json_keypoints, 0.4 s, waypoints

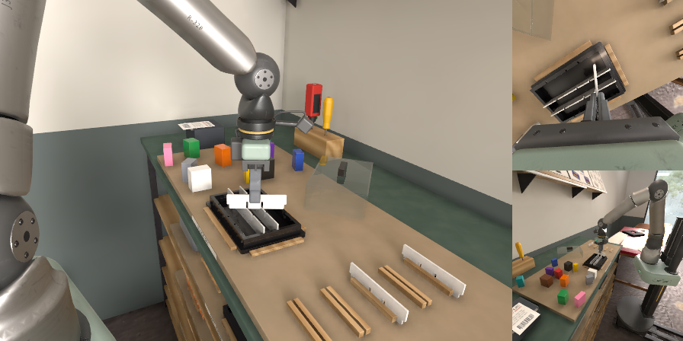R 456 22 101, -1 0 -100, -71 -70 1, 2. Base. Camera 37 -386 401, 66 64 -39, 70 -71 1
{"arm": {"points": [457.4, 22.4, 220.6, 463.7, 29.5, 100.4, 448.3, 14.2, 100.7]}, "base": [0.0, 0.0, 0.000]}

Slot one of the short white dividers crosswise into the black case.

{"arm": {"points": [497.2, 99.2, 218.1, 500.5, 108.3, 98.1, 492.9, 89.8, 98.1]}, "base": [-0.2, 0.1, 0.000]}
